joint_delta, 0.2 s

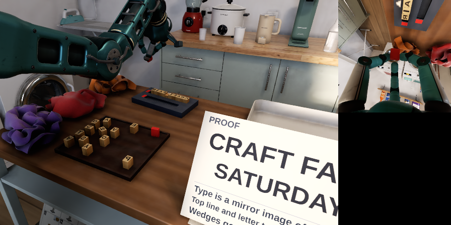R joints -4 62 60 1 -73 -132, 761 119 177, 27 51 -82, -86 51 3, 18, tips 0 -20 152, 18 10 152, -10 6 150. Torso joints 599. Base. Camera 1 -355 406, 79 39 -47, 45 -89 2

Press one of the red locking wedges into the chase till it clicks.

R500504500500496500485t500504498i494497498m500500500 T474 B500500500
